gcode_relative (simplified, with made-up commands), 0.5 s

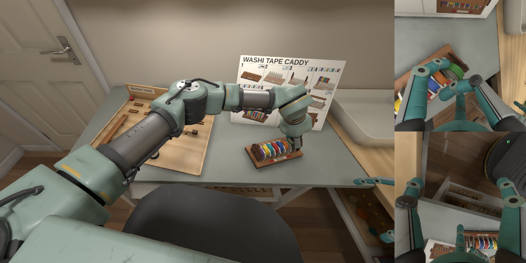R 303 -470 101, 0 0 -100, 0 100 0, 142, tips 0 -82 147, 71 41 147, -71 41 147. L 532 -287 94, 26 -49 -83, 38 -74 56, 44, tips 0 -29 102, 27 -15 148, -26 -14 147. Base. Head 12 50. Camera 101 12 548, 63 13 -76, 20 -98 0

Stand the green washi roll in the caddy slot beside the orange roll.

T2 G91 G1 X0.8 Y-4.6 Z-4.3 A-1.2 B-1.0 C0.0 S29.1
